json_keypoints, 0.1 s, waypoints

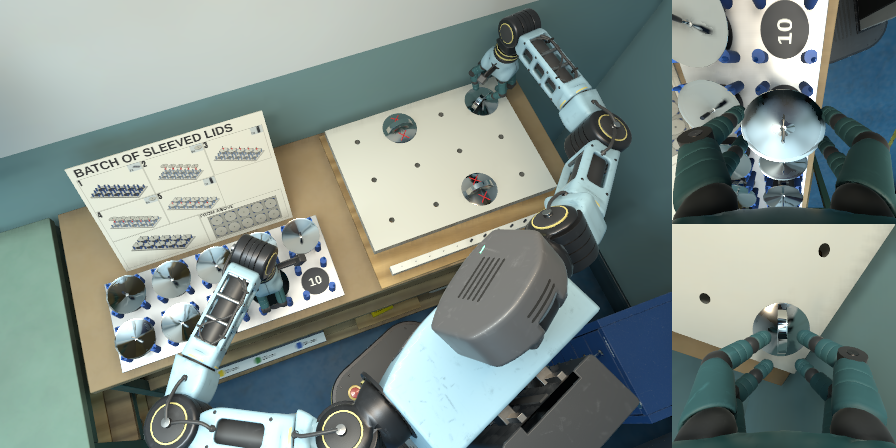R 456 -587 919, 5 1 -100, 99 11 5, 26, tips 18 -21 131, 19 21 131, -19 20 131, -19 -20 131. L 416 157 916, 0 0 -100, -93 37 0, 76, tips 19 45 131, 19 -47 132, -19 -47 131, -19 45 131. Base. Camera 102 237 2057, 27 -24 -93, -66 -75 0
{"right": {"points": [449.8, -588.6, 1038.5, 432.9, -589.9, 917.5, 478.2, -585.0, 919.7], "thumb": [18.2, -20.8, 130.9], "index": [18.6, 21.1, 131.3], "middle": [-18.6, 20.3, 131.5], "ring": [-18.6, -20.4, 130.8]}, "left": {"points": [415.9, 157.7, 1036.4, 371.2, 174.9, 916.3, 460.6, 139.3, 916.5], "thumb": [18.9, 45.1, 130.8], "index": [18.6, -47.3, 131.6], "middle": [-18.6, -47.2, 131.2], "ring": [-18.6, 45.4, 131.0]}, "base": [0.0, 0.0, 0.000]}

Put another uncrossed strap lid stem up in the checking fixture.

{"right": {"points": [447.6, -588.3, 1008.5, 430.7, -589.6, 887.5, 476.0, -584.8, 889.8], "thumb": [18.1, -21.2, 130.6], "index": [18.6, 21.0, 131.4], "middle": [-18.6, 20.2, 131.5], "ring": [-18.6, -21.5, 130.8]}, "left": {"points": [415.1, 158.0, 1000.6, 377.0, 172.6, 880.6, 453.3, 142.3, 880.7], "thumb": [18.6, 35.5, 130.7], "index": [18.6, -33.9, 132.0], "middle": [-18.6, -31.4, 131.2], "ring": [-18.6, 31.6, 130.8]}}
